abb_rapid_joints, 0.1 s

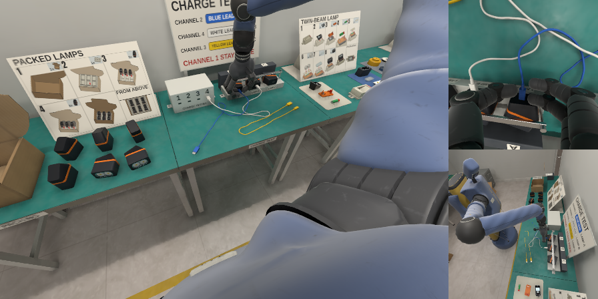R joints -39 124 30 113 -67 7 58, 695 -527 50, 14 -14 -98, 21 97 -10, 18, tips 0 -21 159, 15 20 160, -15 19 160. Torso joints 507. Base. Camera 119 -50 518, 53 -35 -77, -56 -83 0
MoveAbsJ [-38.7,123.7,30.3,113.4,-67.4,6.6,58.2], vmax, fine, tool0;
g_MoveTo 18.5;
Set_thumb [0.0,-21.2,158.6];
Set_index [15.2,20.1,159.8];
Set_middle [-15.2,19.4,159.6];
Set_torso [506.7];
Set_base [0.0,0.0,0.0];

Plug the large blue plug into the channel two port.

MoveAbsJ [-38.4,123.6,30.3,113.5,-67.5,6.7,57.7], vmax, fine, tool0;
g_MoveTo 19.0;
Set_thumb [0.0,-21.7,159.1];
Set_index [15.2,19.8,160.2];
Set_middle [-15.2,19.8,159.6];
Set_base [0.0,-0.1,0.0];
